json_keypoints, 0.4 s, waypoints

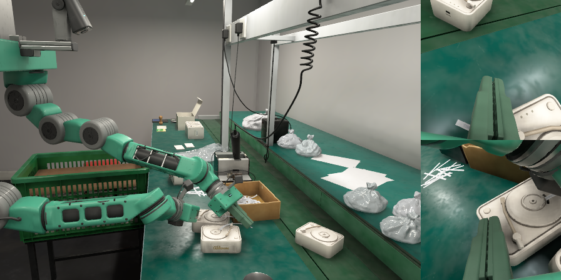R 584 -84 47, 58 68 -46, 77 -64 1, 0. L 737 -191 41, 61 -54 -57, -66 -75 0, 1. Base. Camera 469 -1010 515, 16 96 -23, 99 -16 1
{"right": {"points": [515.0, -165.6, 101.3, 576.4, -77.6, 46.7, 591.7, -90.5, 46.8]}, "left": {"points": [663.7, -125.4, 109.2, 730.4, -198.6, 40.6, 744.3, -182.8, 40.5]}, "base": [0.0, 0.0, 0.000]}

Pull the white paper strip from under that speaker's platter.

{"right": {"points": [512.8, -166.0, 94.9, 573.4, -78.3, 38.8, 588.7, -91.2, 38.8]}, "left": {"points": [676.0, -137.4, 139.3, 742.9, -210.3, 70.7, 756.2, -195.3, 70.6]}}
